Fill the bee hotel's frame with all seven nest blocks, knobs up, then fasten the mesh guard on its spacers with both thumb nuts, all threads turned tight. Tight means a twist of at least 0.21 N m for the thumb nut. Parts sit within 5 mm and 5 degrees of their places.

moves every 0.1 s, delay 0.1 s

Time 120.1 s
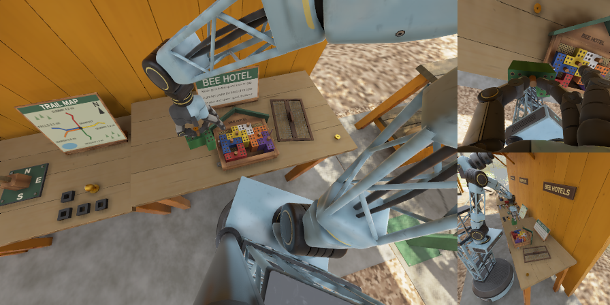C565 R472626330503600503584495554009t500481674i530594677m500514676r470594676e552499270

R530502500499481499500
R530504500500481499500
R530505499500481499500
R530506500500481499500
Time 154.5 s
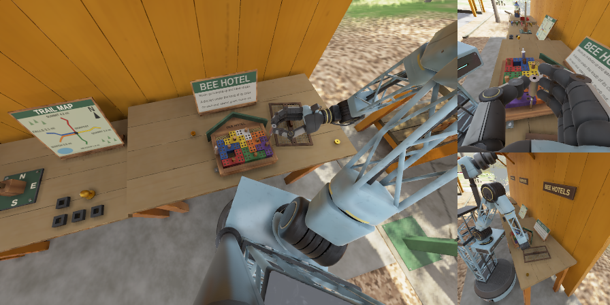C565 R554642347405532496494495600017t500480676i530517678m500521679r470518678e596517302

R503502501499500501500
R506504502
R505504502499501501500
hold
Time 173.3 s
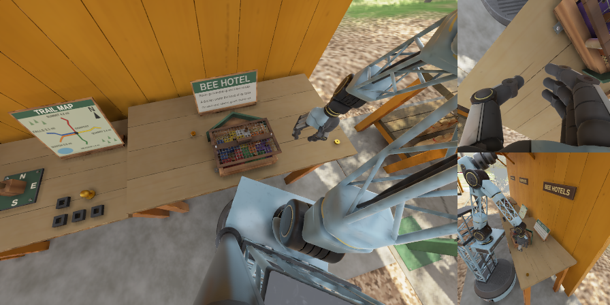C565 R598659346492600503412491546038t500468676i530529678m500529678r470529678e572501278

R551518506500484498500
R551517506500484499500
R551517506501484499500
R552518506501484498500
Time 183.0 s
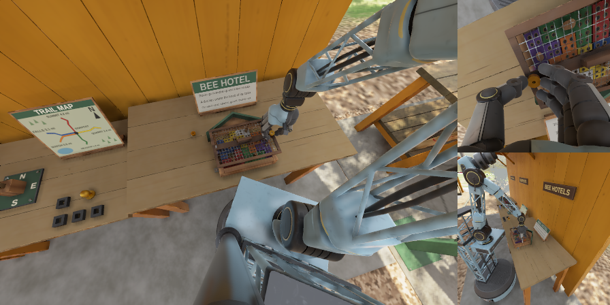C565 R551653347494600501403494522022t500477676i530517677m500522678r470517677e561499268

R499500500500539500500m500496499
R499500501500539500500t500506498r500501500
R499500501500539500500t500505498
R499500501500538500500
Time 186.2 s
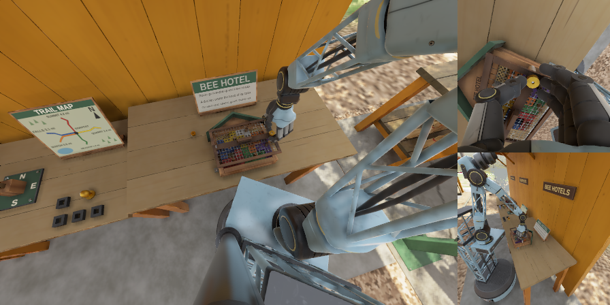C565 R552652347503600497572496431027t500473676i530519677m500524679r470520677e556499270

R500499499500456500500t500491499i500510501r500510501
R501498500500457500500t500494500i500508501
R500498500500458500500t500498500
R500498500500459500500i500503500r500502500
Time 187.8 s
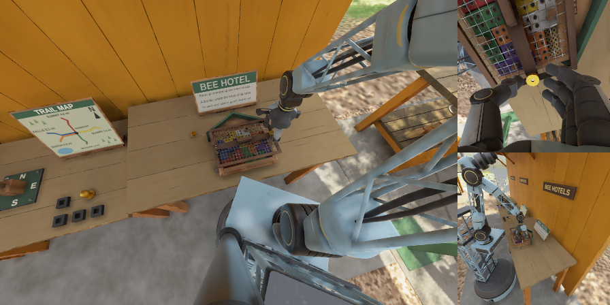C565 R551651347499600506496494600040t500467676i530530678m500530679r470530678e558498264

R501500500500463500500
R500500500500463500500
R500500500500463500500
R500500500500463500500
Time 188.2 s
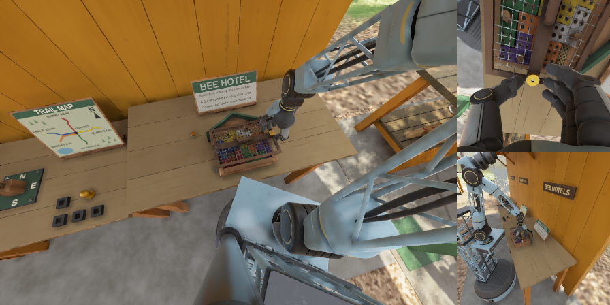C565 R551651347497600505445494583040t500467676i530530678m500530679r470530678e559498265

R500500500500462500500
R500500500500461500500t500501500m500498499
R500499499500461500500
R500500500500461500500t500504499i500499500m500497499r500498500
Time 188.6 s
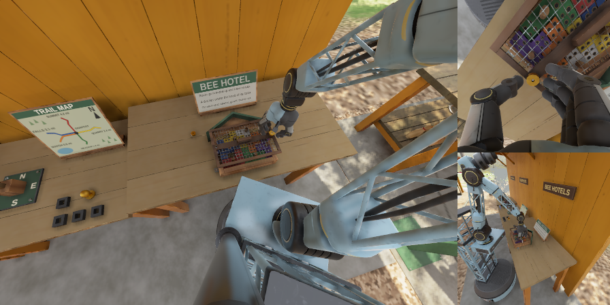C565 R551651347495600503412494546039t500467676i530530678m500529678r470530678e560498266

R500500500500460500500t500502500m500499500
R501501500499459500500r500499500
R501501499499458500500t500504499i500498500m500498500r500498500
R500501500500457500500t500501500m500500501r500499500
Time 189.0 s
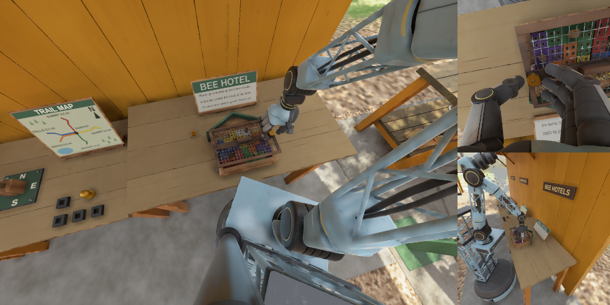C565 R551651347494600499401494488035t500469676i530530678m500528678r470529678e560498268

R500501500500457501500
R500501500500456501500m500499500
R500501500500455500500t500503500i500497500m500495499r500496500
R500501500501454500500t500504500i500496500m500494499
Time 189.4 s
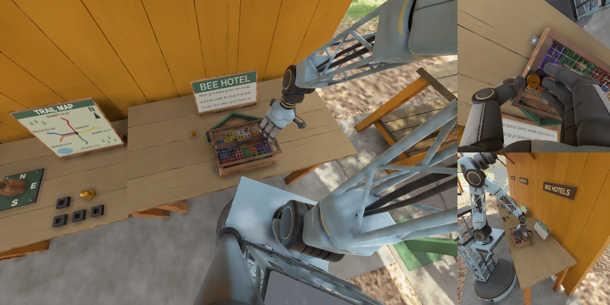C565 R551652347496600496434494425032t500471676i530528678m500526678r470527678e562499270

R500501500500456500500t500504500i500496500m500495500r500496500
R501501500500461500500t500504500i500496500m500496500r500496500
R500501500500471500500t500504500i500496500r500496500e497501502
R500501500500486500500t500499500i500501500m500499500r500501500
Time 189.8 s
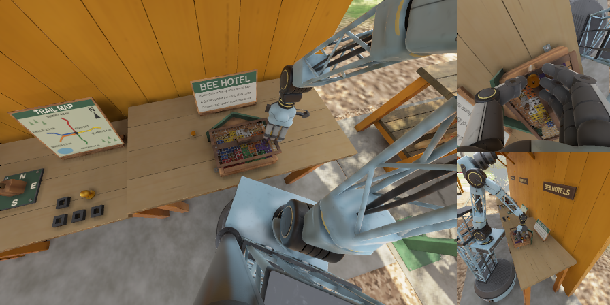C565 R552652347498600495481495402024t500475676i530523678m500522678r470523678e563499271

Rt500502499i500501500m500498499r500501500
Rt500505498i500499499m500496498r500499499
Rt500507498r500497499
R500500500500506500500
R500500500500519500500i500498500m500495499
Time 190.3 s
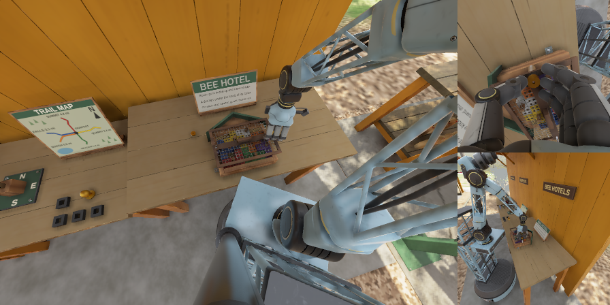C565 R551653347499600495488495401023t500476675i530522677m500522678r470522677e562499272

R500500499500532500500
R500500499500541500500m500494499r500499500
R500500499500545500500i500499500
R500500500500546500500r500499500
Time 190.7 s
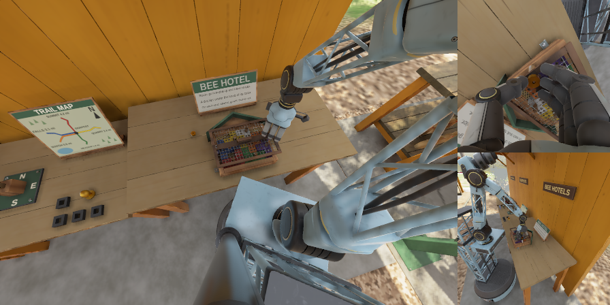C565 R551653347496600496442494419022t500477675i530520677m500522678r470520677e561499271

R499500500500545500500t500506499i500499500r500499500
R499500500500544500500
R500500500500543500500
R500500500500543500500t500506498
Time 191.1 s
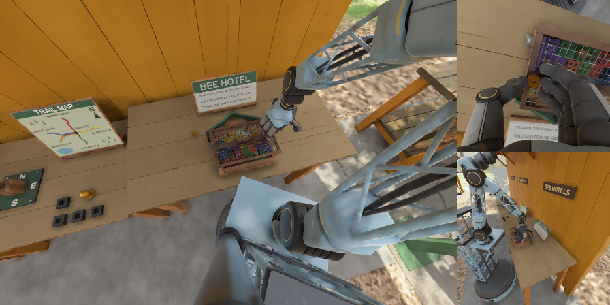C565 R551653347494600499404494472022t500477676i530520677m500522678r470519677e560499269

R499500500500542500500t500506498i500499500m500493498r500499500
R499500500500541500500
R499500500500540500500t500507498
R499500500500539500500
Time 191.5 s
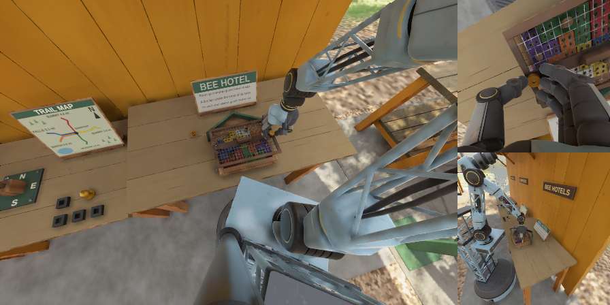C565 R551653347494600502406494533022t500477676i530519677m500521678r470518677e559498267

R499500500500538500500
R499500501500538500500
R499500501500538500500
R499500501500537500500
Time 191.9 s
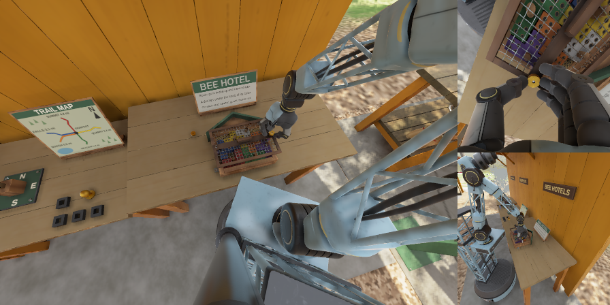C565 R551653347496600504439494579022t500477676i530519677m500521678r470518677e559498266

R499500501500537500500
R500500501500537500500
R500500501500537500500
R500500502500537500500
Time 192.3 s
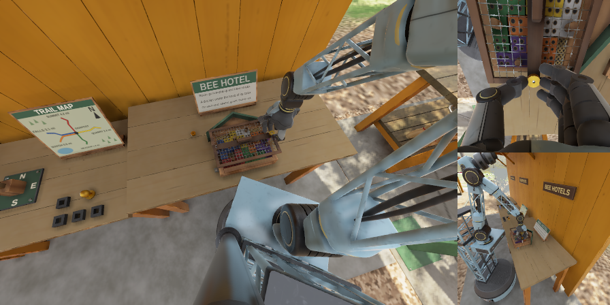C565 R552653347499600505489495599022t500477676i530519677m500521678r470518677e558498266

R500501502500537500500
R500500502500537499500
R500500502500537499500m500495499
R500501502500538500500
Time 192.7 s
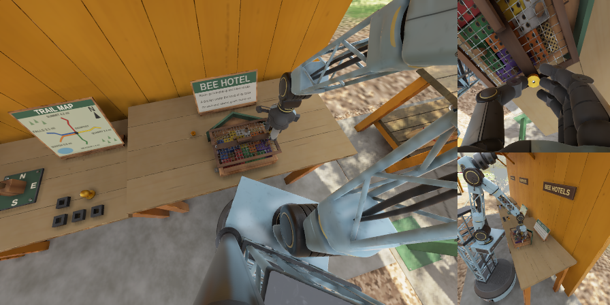C565 R551653347502600505543495590022t500477676i530519677m500521678r470518677e557498266

R501500502501538500500
R501500502501539499500
R501500502500539499500
R501501502500539500500
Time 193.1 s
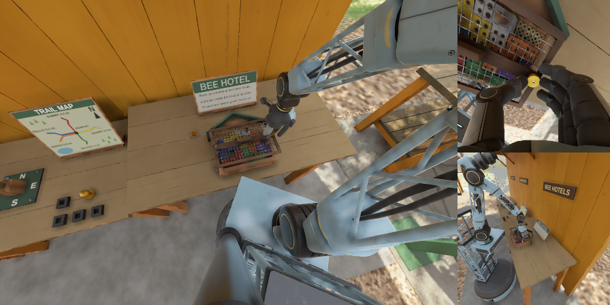C565 R551653347504600503585495553022t500476676i530519677m500521678r470518677e556498267

R501500502500540500500
R501500501500541500500
R502501501500541500500
R502500501500542499500
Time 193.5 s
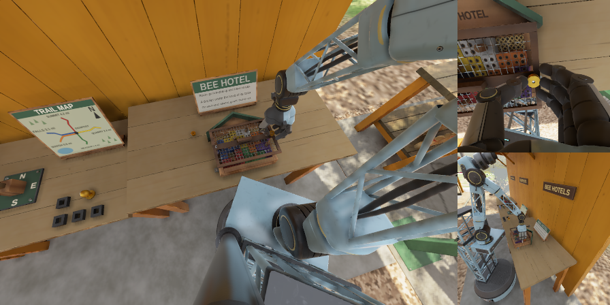C565 R551653347504600500600496496022t500476676i530519677m500521679r470518677e556499269

R501501501500544499500
R502501501500545500500
R502500501500545500500t500507498
R502500500500544500500t500506498
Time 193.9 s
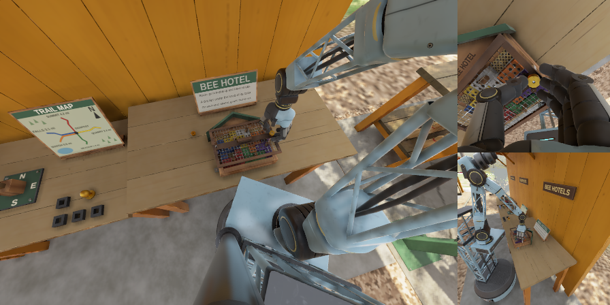C565 R551653347503600497577496437022t500477676i530519677m500521679r470518677e555499270

R502501500500541500500t500502499m500498499
R502500500500535500500t500499500m500501500
R501500500500512500500i500501500r500501500
R501499500500485499500m500501500
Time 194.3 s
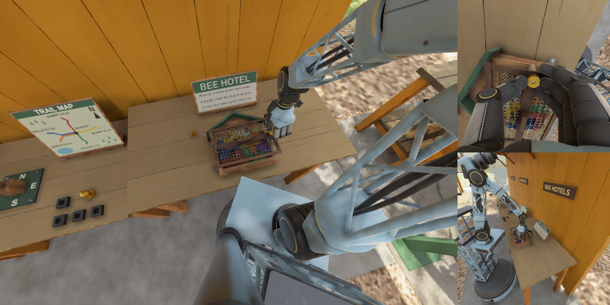C565 R551653347501600496536496407023t500476676i530519677m500522679r470518677e554499271

R501498500500466499500t500499500i500502500m500501500r500502500
R500498500500458500500t500498500i500503500m500503500r500503500
R500499499500455500500t500494500i500507501m500506500r500507501
R500499500500455500500t500491500i500509501m500507500r500509501
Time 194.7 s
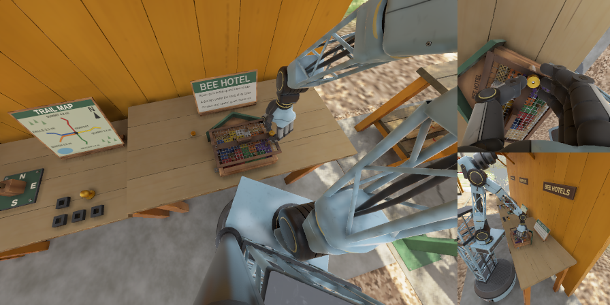C565 R552652347503600497569496428027t500474676i530520677m500524679r470520677e555499270

R500498500500456500500t500492500i500508501r500508501
R500498500500457500500t500496499r500506500
R500499500500458500500t500500499m500501499r500503500
R500499500500458500500t500501500
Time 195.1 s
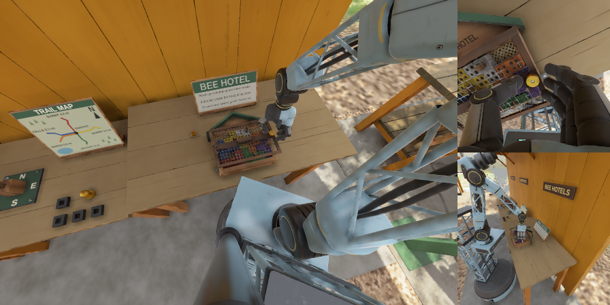C565 R552652347505600500599495484041t500466676i530529678m500530679r470529678e556498268

R500499500500459500500i500501500
R501499500500460500500
R500500500500461500500
R500500500500461500500
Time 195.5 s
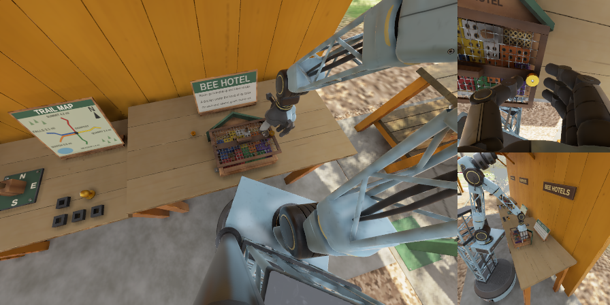C565 R552651347504600503590495544040t500467676i530530678m500530678r470530678e556498266

R500500500500462500500
R500500500500462500500
R500500500499462500500
R500500500500463500500
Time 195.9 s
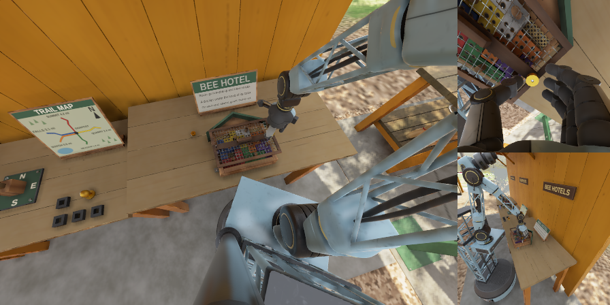C565 R552651347502600505552494585040t500467676i530530678m500530678r470530678e557498265

R500500500500463501500
R500500499500463501500
R501500500500463500500
R500500500500463500500
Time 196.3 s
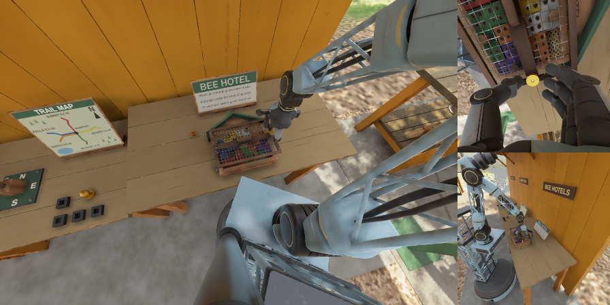C565 R551651347499600506492494600040t500467676i530530678m500530678r470530678e558498264

R500500500500463500500
R500500500500463500500
R500500500500463500500
R500500500500462500500
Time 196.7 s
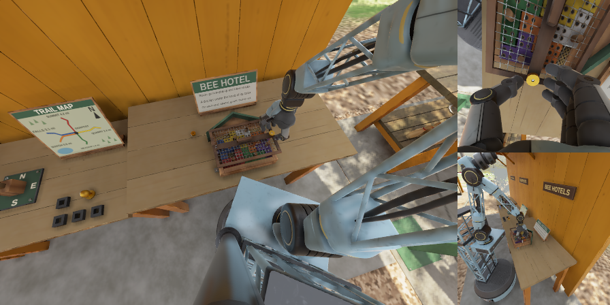C565 R551651347497600505447494585040t500467676i530530678m500530678r470530678e559498265

R500500500500462500500
R501500500500461500500
R500500500500460500500t500503499i500498500m500499500r500499500
R500500500500460500500t500502500i500499500
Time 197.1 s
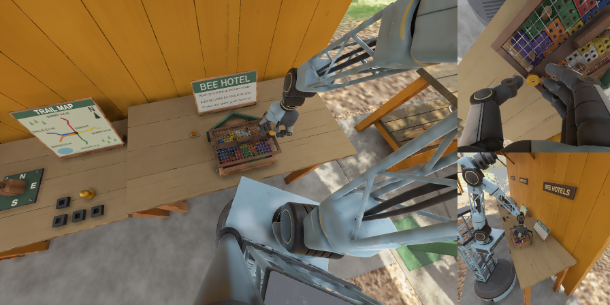C565 R551651347495600502407494536040t500467676i530530678m500530678r470530678e560498266

R500500500500460500500m500499500r500500501
R500501499500459500500t500504500i500498500m500498500r500498500
R501501500500457500500t500501500i500499500m500499500r500499500
R500501500500456500500t500502500i500499500
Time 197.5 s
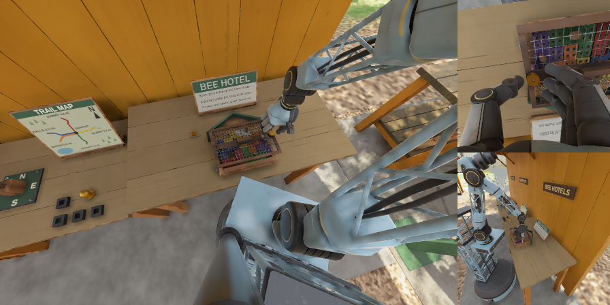C565 R551652347494600500401494484037t500469676i530529678m500529678r470529678e560498268

R500501500500456500500t500500501
R500501500500455500500t500503500i500496500m500497500r500496500
R500501500500454500500t500505500i500495500m500496500r500495500
R500502500500456500500t500506500i500495500m500496500
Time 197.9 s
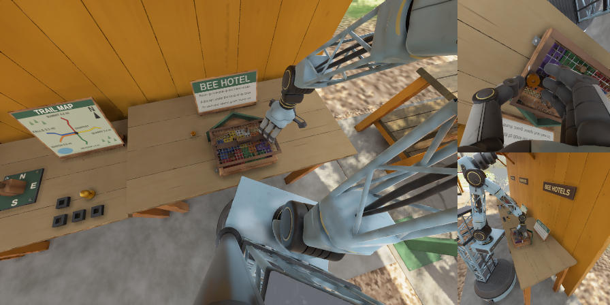C565 R551652347496600497432495427034t500471676i530528678m500528678r470528678e561499270

R500502500500460500500t500505500i500495500m500496500r500495500
R501501500500468500500t500504500i500496500m500496500r500495500e498500502
R500501500500483500500t500500499m500496500
Rt500502499i500500499m500501500r500501500
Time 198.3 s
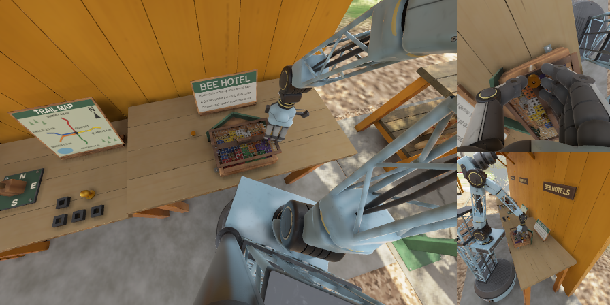C565 R552653347499600495484495401025t500476676i530522678m500524678r470522678e561499272

Rt500506498i500499499m500499499r500500499
Rt500509497i500498499m500498499r500499499
R500500499500504500500m500497499
R500499499500517500500t500507498
